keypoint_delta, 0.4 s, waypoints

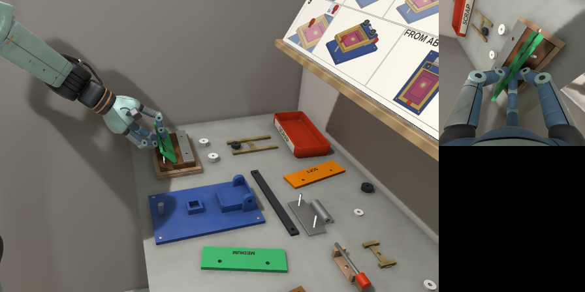R -153 457 766, 68 71 19, -68 71 -20, 4, tips 0 -12 145, 5 6 144, -7 6 143. Base. Camera 523, 0 53 85, 100 0 0

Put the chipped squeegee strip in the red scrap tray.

R499499499496502500502496502t500515492i491486491m511489491 B500500500
